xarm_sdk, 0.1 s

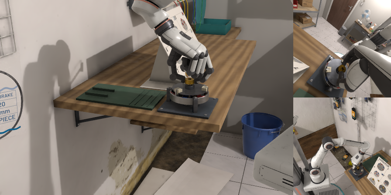R 523 -9 82, 0 -1 -100, -90 -44 0, 13, tips 23 42 154, 25 89 156, 9 64 89, -15 61 80, -31 59 72. Base. Camera -137 880 473, 65 -67 -37, -72 -69 -1
arm.set_servo_cartesian([522.6, -9.2, 81.7, 179.8, -0.6, -64.2])
arm.set_gripper_position(81)
arm.move_thumb(23.2, 42.0, 154.1)
arm.move_index(25.0, 89.0, 156.4)
arm.move_middle(9.2, 63.7, 89.2)
arm.move_ring(-14.6, 60.7, 79.6)
arm.move_little(-31.0, 59.2, 72.4)
base.move(0.0, 0.0, 0.0)

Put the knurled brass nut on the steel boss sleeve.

arm.set_servo_cartesian([524.7, -8.8, 80.8, 179.9, -0.1, -89.7])
arm.set_gripper_position(0)
arm.move_thumb(24.9, 51.4, 150.2)
arm.move_index(26.4, 79.9, 152.2)
arm.move_middle(9.3, 63.7, 89.1)
arm.move_ring(-14.9, 61.2, 79.1)
arm.move_little(-30.3, 59.1, 72.4)
base.move(0.0, 0.1, 0.0)
